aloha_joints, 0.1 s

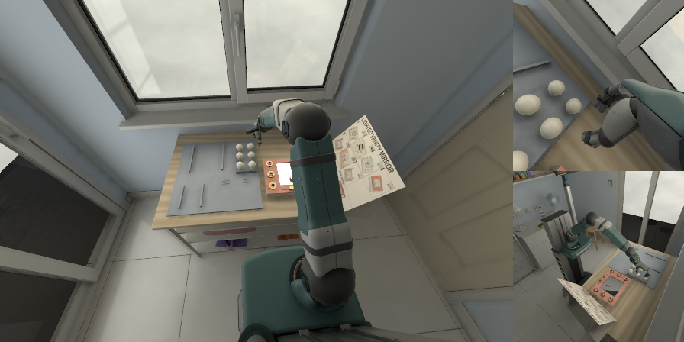R joints -7 43 85 15 0, 727 94 889, -1 0 -100, 99 12 -1, 49, tips 15 15 124, 24 80 125, 7 79 125. Torso joints 583. Base. Head -5 52. Camera 15 166 1528, 61 -6 -79, -9 -100 0
[-0.118, 0.755, 1.483, 0.266, -0.005, 0.51, 0.015, 0.015, 0.124, 0.024, 0.080, 0.125, 0.007, 0.079, 0.125, 0.583, 0.000, 0.000, 0.000, -0.090, 0.906]

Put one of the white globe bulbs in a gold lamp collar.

[-0.151, 0.855, 1.309, 0.329, 0.005, 0.52, 0.015, 0.015, 0.124, 0.024, 0.080, 0.125, 0.007, 0.079, 0.125, 0.583, 0.000, 0.000, 0.001, -0.090, 0.906]
